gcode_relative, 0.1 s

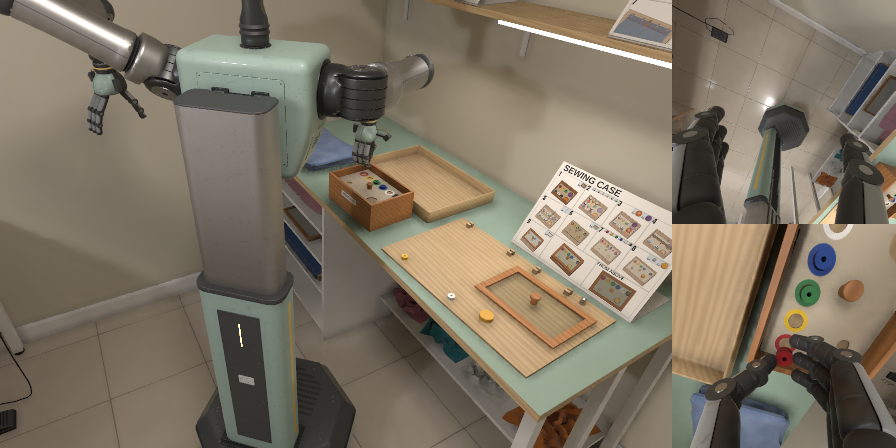R 620 -154 136, 0 0 -100, -95 31 0, 17, tips 0 -17 145, 23 15 146, 0 17 147, -23 15 146. L 198 527 369, 1 0 -100, 90 -43 1, 126, tips 0 76 145, 23 -74 147, 0 -74 147, -23 -74 147. Base. Camera -931 -437 917, 80 20 -56, 26 -97 2

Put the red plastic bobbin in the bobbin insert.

T1 G91 G1 X-0.5 Y1.1 Z-5.0 A0.0 B0.0 C0.0 S1.6
